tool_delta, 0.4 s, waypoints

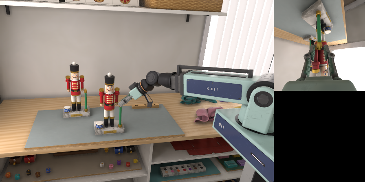R -46 511 1057, -68 70 21, -29 0 -96, 28. Base. Camera 705, 2 38 92, 100 -6 0

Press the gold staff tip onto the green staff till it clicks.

R483468461500500500500 B500500500
